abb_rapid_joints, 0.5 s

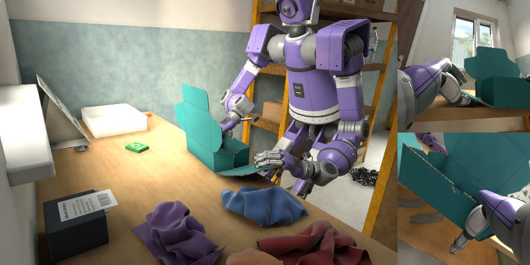R joints 47 27 -58 118 -13 -79 61, 448 -41 741, 20 0 -98, 98 5 20, 96, tips 15 -16 121, 21 110 122, 3 112 123, -13 111 119. L joints 12 11 12 92 138 -46 -91, 459 198 783, 66 -68 -31, -58 -20 -79, 36, tips 11 -19 125, 21 -70 125, 4 -70 125, -12 -70 122. Torso joints 385. Base. Camera 1041 740 1155, -50 -80 -33, -85 53 2
T_ROB_R: MoveAbsJ [47.0,27.3,-58.5,118.4,-13.1,-79.0,61.4], vmax, fine, tool0;
T_ROB_R: g_MoveTo 96.0;
T_ROB_R: Set_thumb [14.8,-16.3,121.3];
T_ROB_R: Set_index [20.6,109.6,122.0];
T_ROB_R: Set_middle [3.2,111.6,123.2];
T_ROB_R: Set_ring [-12.7,111.0,119.5];
T_ROB_L: MoveAbsJ [12.5,11.0,12.0,91.6,137.6,-45.6,-90.6], vmax, fine, tool0;
T_ROB_L: g_MoveTo 36.3;
T_ROB_L: Set_thumb [11.1,-18.6,124.6];
T_ROB_L: Set_index [20.6,-69.9,125.4];
T_ROB_L: Set_middle [4.0,-69.9,125.1];
T_ROB_L: Set_ring [-12.3,-70.2,122.1];
Set_torso [385.0];
Set_base [0.0,0.0,0.0];

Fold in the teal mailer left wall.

T_ROB_R: MoveAbsJ [47.1,27.1,-58.2,117.2,-10.1,-79.5,60.7], vmax, fine, tool0;
T_ROB_R: Set_thumb [14.9,-16.4,121.3];
T_ROB_R: Set_index [20.5,108.9,121.8];
T_ROB_R: Set_middle [5.3,87.9,126.2];
T_ROB_R: Set_ring [-12.6,111.1,120.1];
T_ROB_L: MoveAbsJ [14.2,12.4,11.5,91.1,135.0,-46.8,-87.9], vmax, fine, tool0;
T_ROB_L: g_MoveTo 16.3;
T_ROB_L: Set_thumb [15.5,-28.6,123.0];
T_ROB_L: Set_index [20.6,-65.9,124.3];
T_ROB_L: Set_middle [4.0,-68.9,125.1];
T_ROB_L: Set_ring [-12.3,-69.0,121.5];
